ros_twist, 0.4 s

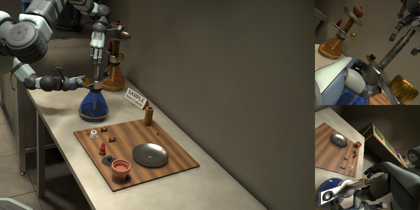R 465 -240 273, -1 1 -100, -92 -40 0, 44, tips 13 11 104, 20 68 106, 5 68 105, -8 34 55. L 469 -234 156, -1 -100 1, -100 1 -1, 50, tips 13 -6 104, 18 -69 106, 4 -69 105, -10 -67 102. Base. Camera -751 -937 834, 84 28 -46, 39 -91 15

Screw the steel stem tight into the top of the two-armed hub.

right_twist: {linear: {x: 0.006, y: 0.001, z: 0.000}, angular: {x: 0.01, y: 0.02, z: 1.97}}
right_gripper: {position: 0.044}
right_thumb: {thumb_x: 0.000, thumb_y: 0.000, thumb_z: 0.000}
right_index: {index_x: 0.000, index_y: 0.000, index_z: 0.000}
right_middle: {middle_x: 0.000, middle_y: 0.000, middle_z: 0.000}
right_ring: {ring_x: 0.000, ring_y: 0.000, ring_z: 0.000}
left_twist: {linear: {x: 0.000, y: 0.001, z: 0.001}, angular: {x: 0.00, y: 0.00, z: 0.00}}
left_gripper: {position: 0.035}
left_thumb: {thumb_x: 0.000, thumb_y: 0.000, thumb_z: 0.000}
left_index: {index_x: 0.000, index_y: 0.000, index_z: 0.000}
left_middle: {middle_x: 0.000, middle_y: 0.000, middle_z: 0.000}
left_ring: {ring_x: 0.000, ring_y: 0.000, ring_z: 0.000}
cmd_vel: {linear: {x: 0.000, y: 0.000}, angular: {z: 0.000}}
